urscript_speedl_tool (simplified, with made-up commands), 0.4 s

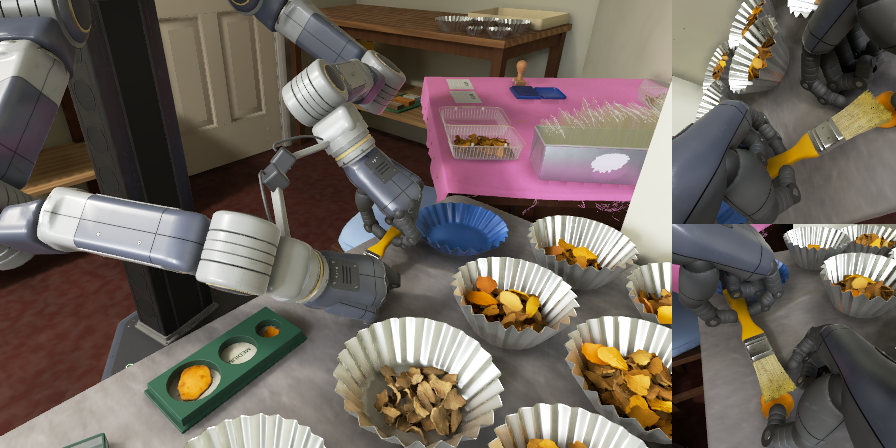R 13 404 501, -3 81 59, 100 0 4, 26, tips 17 18 106, 16 75 107, 6 44 74, -10 40 66, -22 39 60. L 75 375 576, 15 97 17, -74 0 68, 4, tips 18 -33 107, 18 -58 108, 6 -45 62, -10 -43 56, -22 -42 51. Base. Camera 405, -1 51 86, 100 2 0

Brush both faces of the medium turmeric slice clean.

right: speedl(in_tool([0.000, 0.000, 0.000, 0.00, 0.00, 0.00]), a=5)
right: rq_move(188)
right: set_thumb([0.000, 0.000, 0.000])
right: set_index([0.000, 0.000, 0.000])
right: set_middle([0.000, 0.000, 0.000])
right: set_ring([0.000, 0.000, 0.000])
right: set_little([0.000, 0.000, 0.000])
left: speedl(in_tool([-0.003, 0.017, -0.001, 0.00, 0.00, 0.00]), a=5)
left: rq_move(255)
left: set_thumb([0.000, 0.000, 0.000])
left: set_index([0.000, 0.000, 0.000])
left: set_middle([0.000, 0.000, 0.000])
left: set_ring([0.000, 0.000, 0.000])
left: set_little([0.000, 0.000, 0.000])
set_base([0.000, 0.000, 0.000])
